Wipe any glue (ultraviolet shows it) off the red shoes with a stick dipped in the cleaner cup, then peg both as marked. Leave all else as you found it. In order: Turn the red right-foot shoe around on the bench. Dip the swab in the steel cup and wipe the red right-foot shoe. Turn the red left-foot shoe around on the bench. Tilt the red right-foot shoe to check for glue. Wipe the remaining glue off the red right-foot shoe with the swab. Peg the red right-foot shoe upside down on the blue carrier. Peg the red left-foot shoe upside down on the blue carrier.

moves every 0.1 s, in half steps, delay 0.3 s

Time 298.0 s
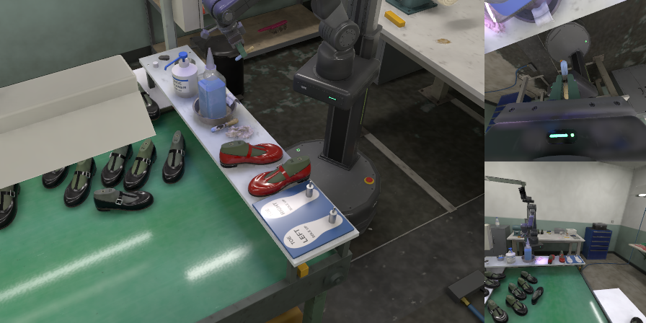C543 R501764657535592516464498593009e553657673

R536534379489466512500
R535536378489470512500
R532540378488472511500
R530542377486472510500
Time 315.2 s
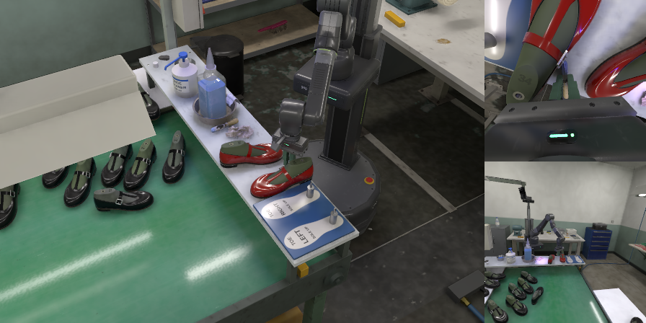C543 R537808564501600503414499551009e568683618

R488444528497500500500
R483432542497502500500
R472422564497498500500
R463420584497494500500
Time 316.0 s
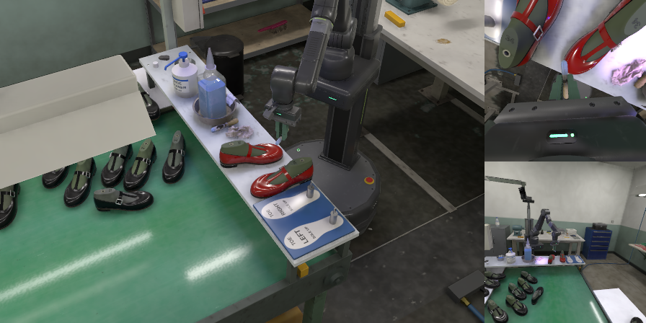C543 R528785583501600499412502548009e567665640

R450440606496490502500
R450442606496490502500
R447444607496492502500
R444448607495492504500
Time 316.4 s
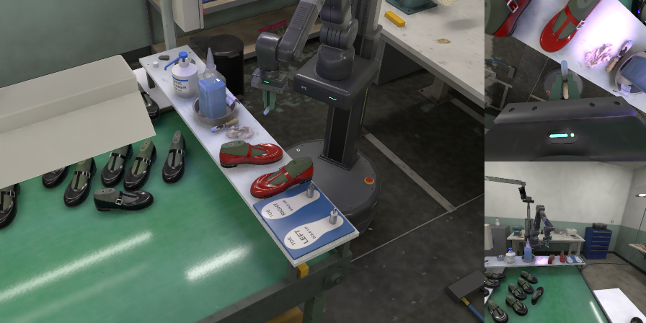C543 R518772605502600496409503540009e568656660

R441452608497494505500
R440456607497494505500
R435460606498494506500
R431464605497494508500
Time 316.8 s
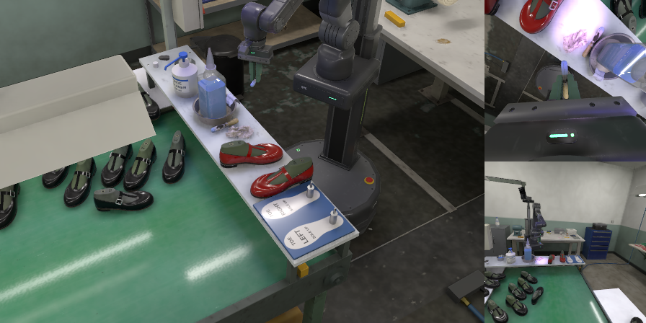C543 R506760629500600492406503535009e571651676

R428468606498494506500
R425474606499494504500
R421482606501494506500
R418488603501492506500
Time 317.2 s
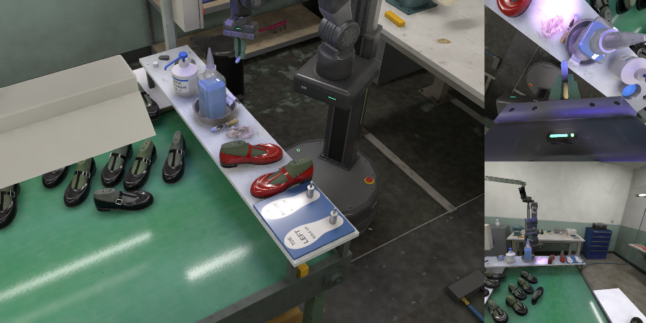C543 R491753651496599489405500530009e571650684

R414496601502490504500
R412506597500488503500
R408516592502486501500
R406526588502484501500
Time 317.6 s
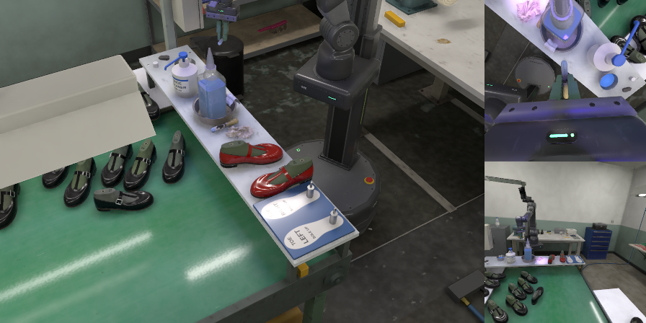C543 R474750674494599488403497524009e561652687

R405540580502484501500
R403550571500482503500
R406562561500482500500
R408572550500482500500
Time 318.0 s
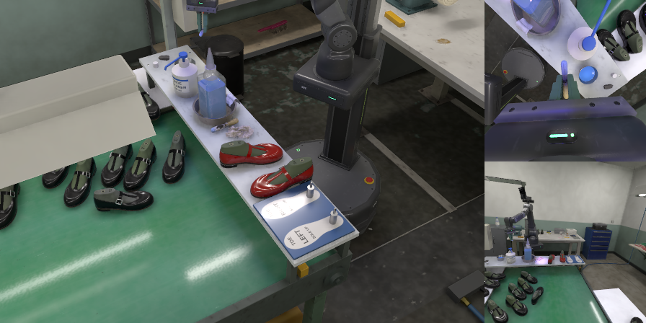C543 R454755693495599488401497513009e541659691

R409584539500482500500
R413592527500482500500
R419600514498484499500
R426604504498488499500
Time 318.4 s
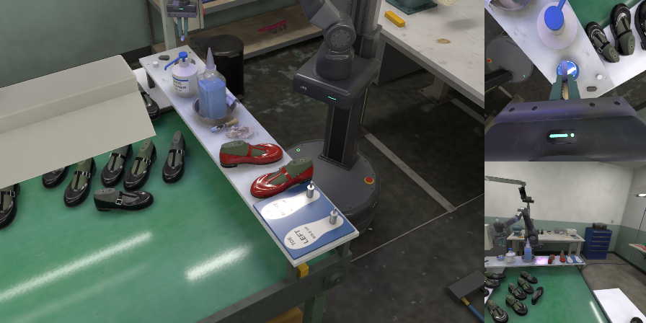C543 R434770705498599487400498499009e519674695

R436604494500492500500
R447598485500494500500
R463578484500496500500
R479558488
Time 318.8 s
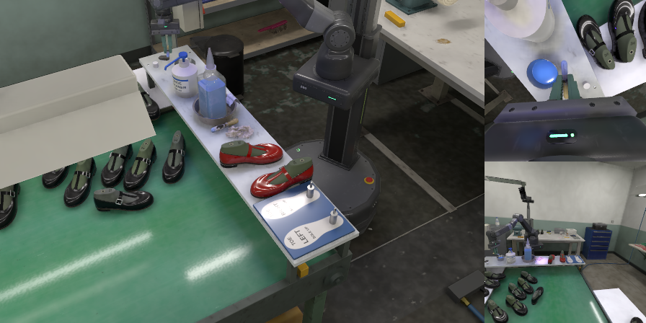C543 R418792707501599486401500490009e500695697

R491540491
R497534493
R500532493500498500500
R502528494
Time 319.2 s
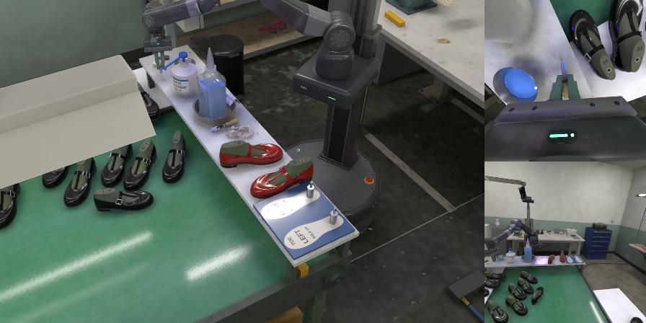C543 R412806704502599486401500488009e493707695

R502514497
hold
hold
hold
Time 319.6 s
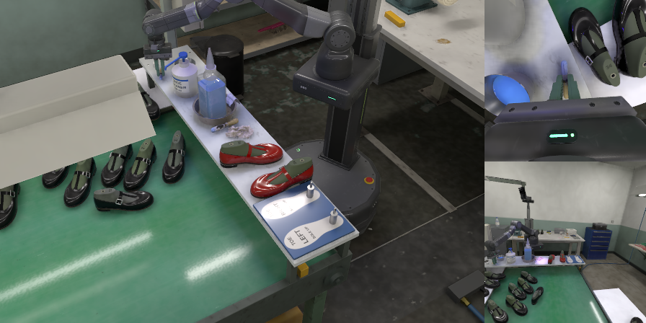C543 R411812703502599486401500487009e491710695

hold
R506498499
hold
hold
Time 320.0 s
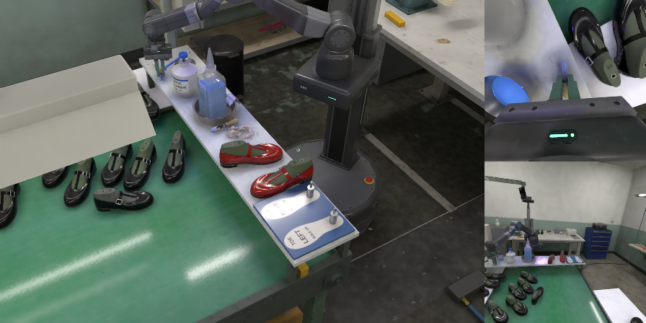C543 R411812703502599486401500487009e491710695

hold
R503498500500500500522
hold
hold
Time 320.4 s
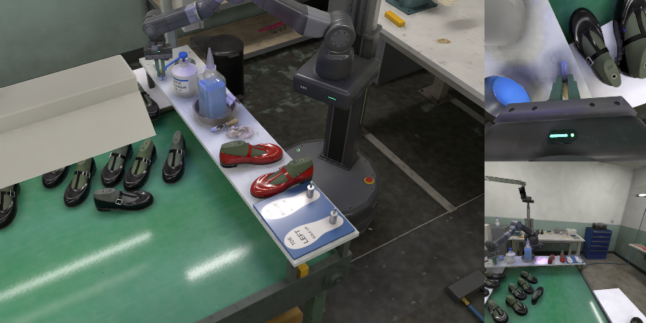C543 R412812703502599486401500487009e491710695

hold
hold
hold
R502492501
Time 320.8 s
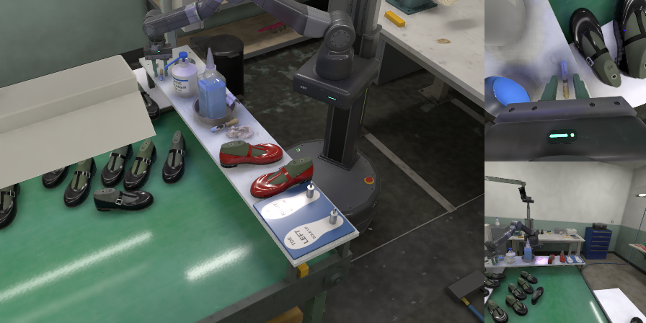C543 R412812702502599486401500487031e491710694

R502480504
R501464506
R503450507
R503448507
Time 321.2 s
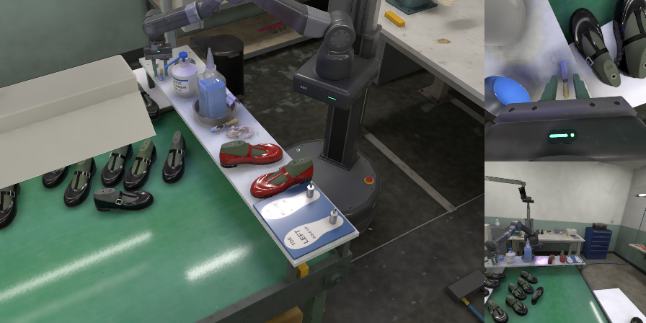C543 R412811703502599486401500487031e492709695

R501458506
R502474504
hold
R502496501
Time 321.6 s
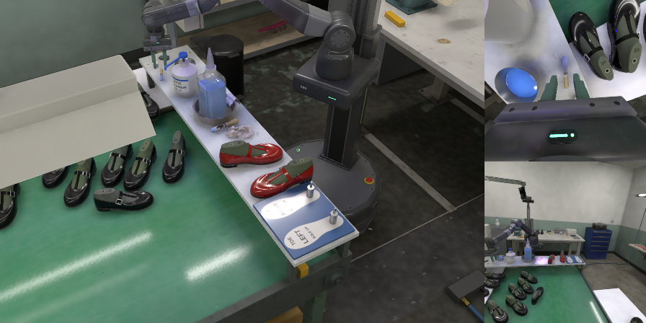C543 R412801704502599486401500487031e494705695

hold
hold
R513484499500500500540
R526468498500500500540
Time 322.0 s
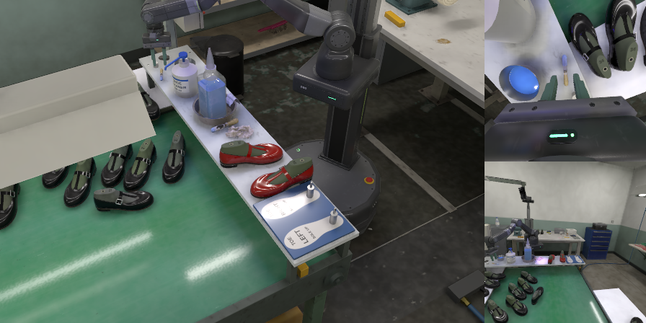C543 R411800704502599486401500487031e494704695

R551450494500500497540
R576442490500498493540
R599440484501496491540
R615442478501492488540
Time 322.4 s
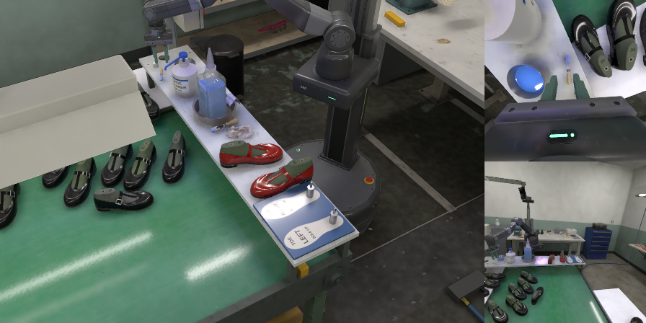C543 R417794704503599486401501487031e499697695

R623444471501488488526
R623450467500486490500
R624454460501482491500
R623458454501478491500
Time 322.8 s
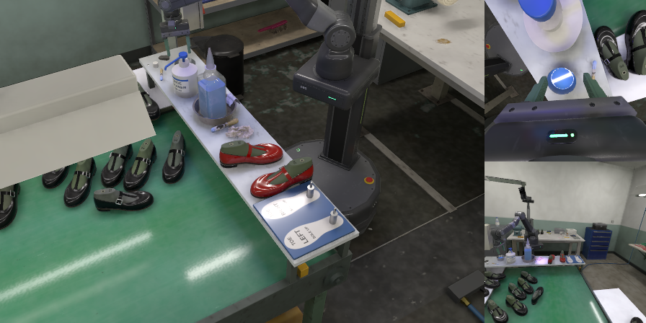C543 R440782699510599487402508482088e514678693

R620460447502472494500
R616464442501470496500
R612468434501464498500
R606472425500460500500
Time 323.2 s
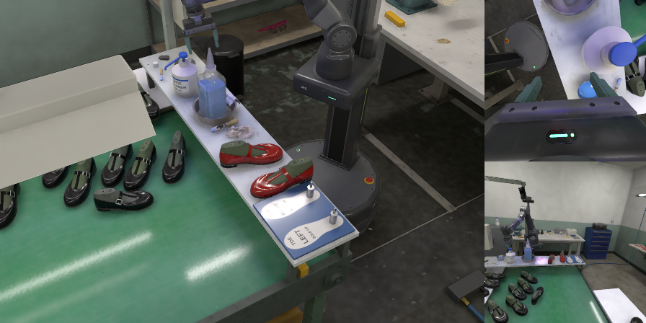C543 R465773689517598490407513466097e533664688

R599476415500454500500
R592480408499450502500
R581486398498446503500
R571490391498442503500
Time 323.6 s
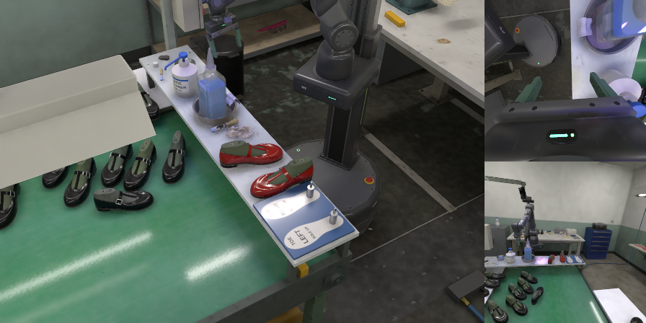C543 R488767674519598496420513441097e552655683

R558496382497442505500
R547502377495444507500
R534508372495446507500
R520514370497448505500
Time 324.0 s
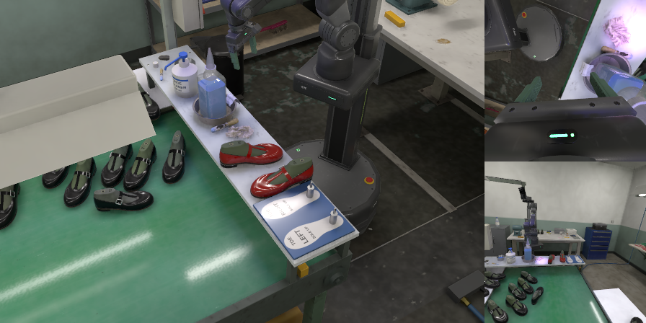C543 R503765651516599503451510413097e564652677

R508520366494452505500
R498524367494458505500
R490528368493464507500
R484532369493466507500
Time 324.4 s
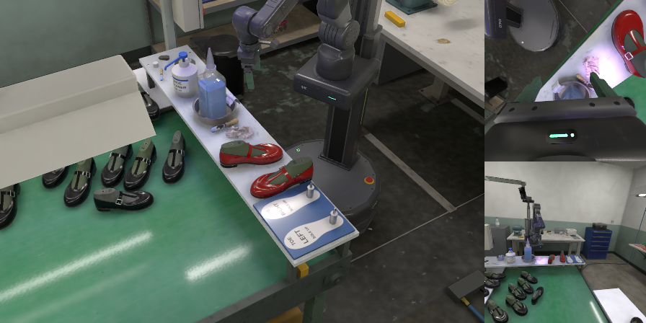C543 R508768624509599505487506401097e563655665

R475538372493470507500
R469542378493474507500
R467546394493478507500
R470546413494484505500
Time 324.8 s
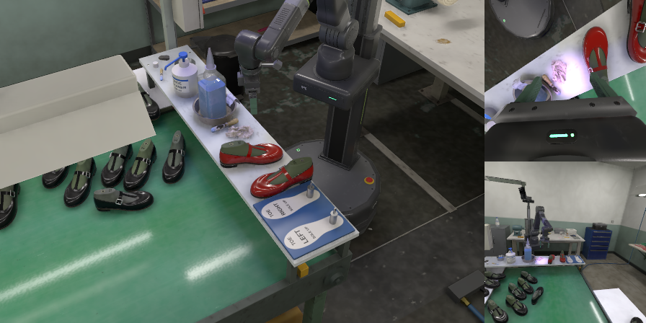C543 R505774596504600503512503401097e558664648

R479542443496488502500
R487534469499492502500
R494518488
R498504496
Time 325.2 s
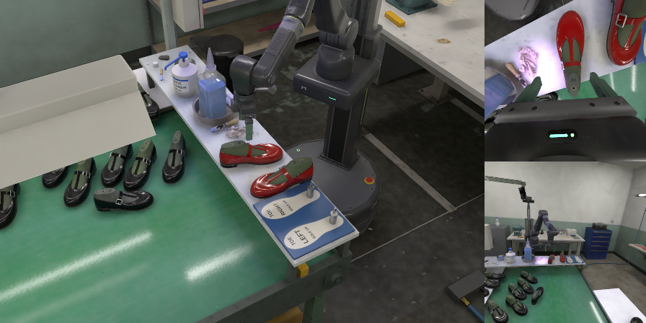C543 R499784577500600501525500403097e552674634

hold
hold
hold
hold
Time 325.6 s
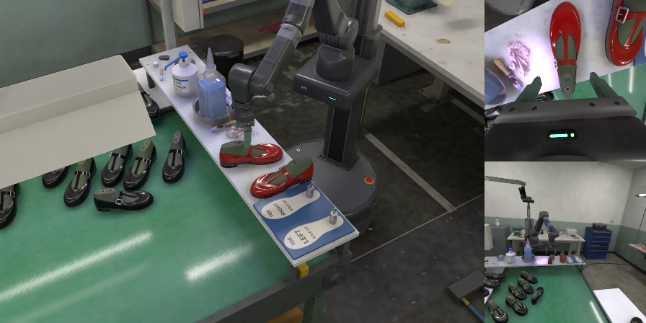C543 R498786576500600500526500404097e551676632

R499500502
hold
hold
hold
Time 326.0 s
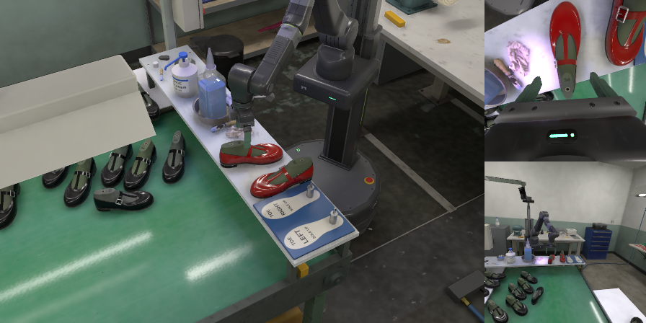C543 R498787576500600500526500404097e551676632

R502512501500502500500
R503526500500504500500
R504546498500506500500
R504560498498508499500
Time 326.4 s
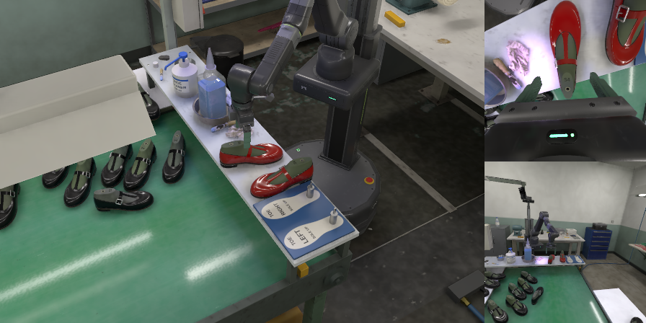C543 R498788576500600500526500403097e551677631

R504564498
R503560500
R502550501
R500542503
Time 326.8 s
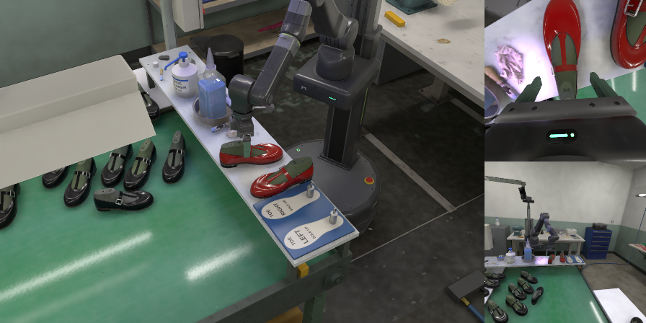C543 R499800575500600500522500402097e548682627

R500534503
R502526501
R502514501
hold
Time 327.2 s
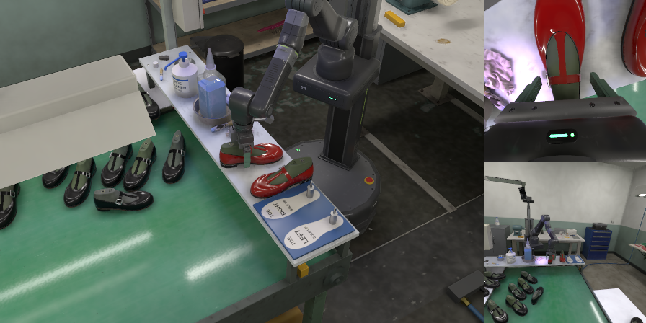C543 R499810575500600500522500402097e546687623

hold
R502498501500500500460
R502498501500500500460
R500498500500500500460
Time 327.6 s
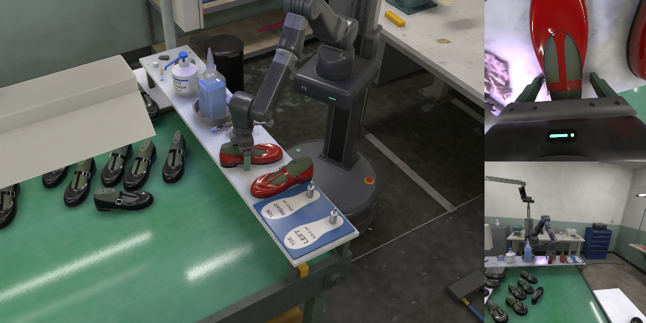C543 R499812575500600500522500402097e546688622

hold
hold
R500498503500500500460
R500498503500500500460
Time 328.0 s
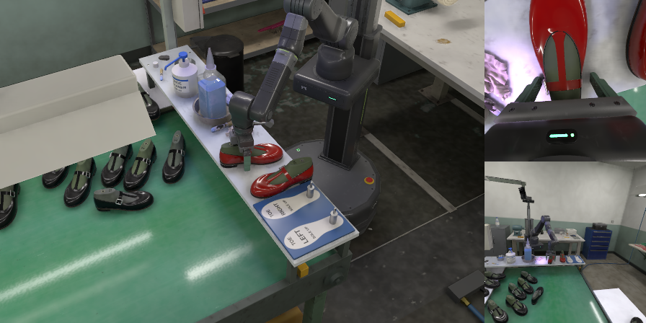C543 R499812575500600500522500402080e546689622

R500498503499500502490
R500498503499500502490
R502498501500500500490
hold
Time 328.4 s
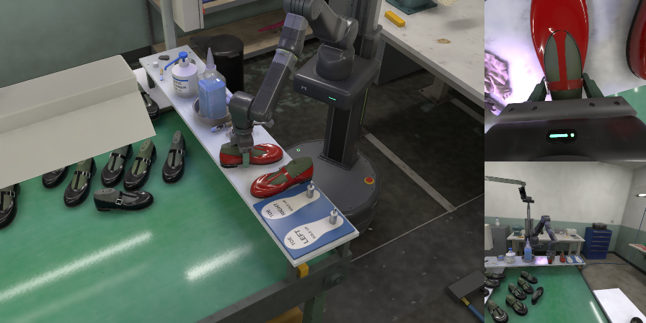C543 R499812575500600500522500402065e546688622

hold
hold
hold
R502484501
